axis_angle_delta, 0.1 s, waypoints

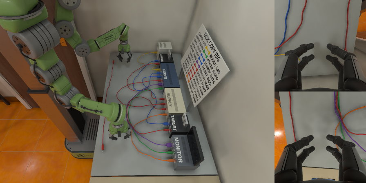R 348 -329 872, 0 5 -100, 99 14 1, 34, tips 18 -25 147, 18 25 147, -18 25 147, -18 -25 147. L 348 314 873, 1 -4 -100, -99 14 -1, 34, tips 18 25 146, 18 -25 147, -18 -25 147, -18 25 146. Base. Camera 418 -680 1677, 3 63 -77, 100 -1 2

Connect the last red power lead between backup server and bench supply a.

right position: -0.4 -2.8 -1.0; rotation: -0.07 0.05 -1.00 8.4; gripper: 3.4; thumb: 0.0 0.0 0.0; index: 0.0 0.0 0.0; middle: 0.0 0.0 0.0; ring: 0.0 0.0 0.0
left position: -0.4 2.6 -0.8; rotation: 0.07 0.03 1.00 8.3; gripper: 3.3; thumb: 0.0 0.0 0.0; index: 0.0 0.0 0.0; middle: 0.0 0.0 0.0; ring: 0.0 -0.1 0.0
base: 0.0 0.0 0.0
